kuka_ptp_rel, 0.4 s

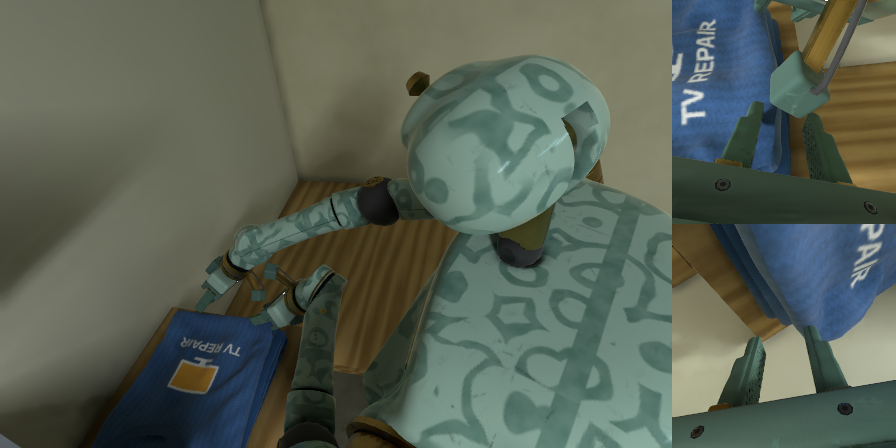R joints 69 4 -89 42 92 -33 -150, 648 23 314, 50 50 -70, -33 86 38, 36. L joints 32 -8 -58 78 5 -106 91, 506 -22 315, 76 24 -61, 13 -97 -22, 36. Torso joints 584. Base. Camera -38 293 1042, 51 -57 -64, -80 -59 -12

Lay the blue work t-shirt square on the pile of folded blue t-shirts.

R: PTP_REL {A1 -0.72, A2 -0.29, A3 1.75, A4 -0.62, A5 -0.77, A6 -0.67, A7 -0.71}
L: PTP_REL {A1 0.62, A2 0.29, A3 -0.81, A4 -0.30, A5 0.95, A6 -0.23, A7 0.85}
SET_torso({t1 4.9})
